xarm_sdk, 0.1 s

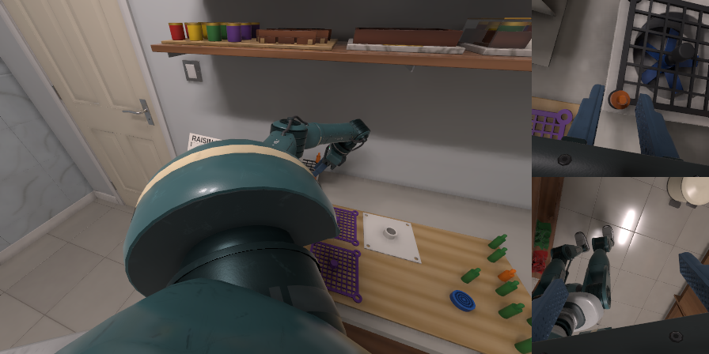R 284 -304 478, 0 0 -100, 0 -100 0, 110. L 384 663 123, -41 27 -87, 55 83 0, 32. Base. Head 77 38. Camera 49 84 590, 18 77 -62, 97 -22 0
right.set_servo_cartesian([284.4, -304.3, 477.8, -180.0, 0.0, -0.1])
right.set_gripper_position(850)
left.set_servo_cartesian([384.1, 663.1, 122.8, -179.9, -29.3, 146.4])
left.set_gripper_position(249)
base.move(0.0, 0.0, 0.0)
head.move(77.1, 38.0)

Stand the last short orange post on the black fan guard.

right.set_servo_cartesian([284.3, -304.5, 477.8, -180.0, 0.0, -0.1])
left.set_servo_cartesian([400.8, 634.2, 136.8, -179.6, -28.6, 140.2])
base.move(0.2, -0.1, 0.0)
head.move(77.0, 38.0)
